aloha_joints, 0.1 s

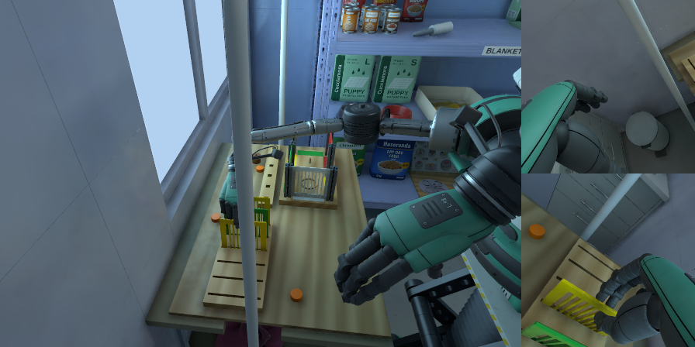R joints 86 29 -85 45 125 -75 -81, 608 -154 137, -1 7 -100, 0 100 7, 10, tips 15 33 124, 24 58 126, 6 58 126, -10 40 66, -21 39 59. L joints 114 66 -62 134 90 -110 75, 349 199 418, 0 0 -100, -98 -18 0, 96, tips 15 12 123, 21 -106 124, 4 -106 125, -13 -107 122, -28 -104 102. Torso joints 278. Base. Camera 473 465 754, 11 -80 -59, -99 -12 -1
[1.991, 1.143, -1.076, 2.337, 1.579, -1.913, 1.304, 1.00, 0.015, 0.012, 0.123, 0.021, -0.106, 0.124, 0.004, -0.106, 0.125, -0.013, -0.107, 0.122, -0.028, -0.104, 0.102, 1.502, 0.502, -1.487, 0.791, 2.175, -1.317, -1.409, 0.10, 0.015, 0.033, 0.124, 0.024, 0.058, 0.126, 0.006, 0.058, 0.126, -0.010, 0.040, 0.066, -0.021, 0.039, 0.059, 0.278, 0.000, 0.000, 0.000]

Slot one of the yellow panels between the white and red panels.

[1.990, 1.143, -1.076, 2.337, 1.579, -1.913, 1.304, 1.00, 0.015, 0.012, 0.123, 0.021, -0.106, 0.124, 0.004, -0.106, 0.125, -0.013, -0.107, 0.122, -0.028, -0.104, 0.102, 1.501, 0.501, -1.487, 0.789, 2.174, -1.317, -1.410, 0.01, 0.015, 0.036, 0.125, 0.024, 0.052, 0.126, 0.006, 0.052, 0.126, -0.010, 0.040, 0.065, -0.021, 0.039, 0.059, 0.278, 0.000, 0.000, 0.000]
